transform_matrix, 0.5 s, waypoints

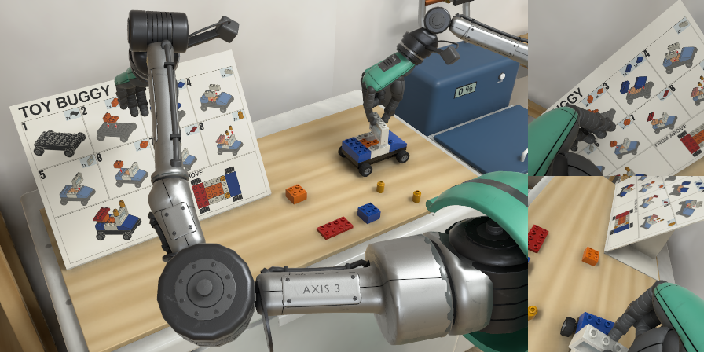R 576 -59 127, -1 0 -100, 27 96 0, 2, tips 15 36 124, 16 60 125, 6 45 63, -10 43 56, -22 41 51. L 541 407 284, 0 0 -100, -100 0 0, 96, tips 15 12 123, 21 -106 124, 4 -106 125, -13 -107 122, -28 -104 102. Base. Camera -209 610 759, 71 -36 -61, -47 -88 -3
right matrix: -0.964 0.267 -0.009 0.576 0.267 0.964 -0.001 -0.059 0.009 -0.004 -1.000 0.127; gripper: 0.002; thumb: 0.015 0.036 0.124; index: 0.016 0.060 0.125; middle: 0.006 0.045 0.063; ring: -0.010 0.043 0.056; little: -0.022 0.041 0.051
left matrix: -0.002 -1.000 0.000 0.541 -1.000 0.002 -0.002 0.407 0.002 0.000 -1.000 0.284; gripper: 0.096; thumb: 0.015 0.012 0.123; index: 0.021 -0.106 0.124; middle: 0.004 -0.106 0.125; ring: -0.013 -0.107 0.122; little: -0.028 -0.104 0.102
base: 0.000 0.000 0.000

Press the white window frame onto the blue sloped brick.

right matrix: -1.000 0.023 -0.003 0.591 0.023 1.000 -0.001 -0.092 0.003 -0.001 -1.000 0.114; gripper: 0.000; thumb: 0.019 0.065 0.109; index: 0.022 0.030 0.110; little: -0.021 0.041 0.051
left matrix: 0.000 -1.000 0.004 0.541 -1.000 0.000 -0.002 0.407 0.002 -0.004 -1.000 0.284
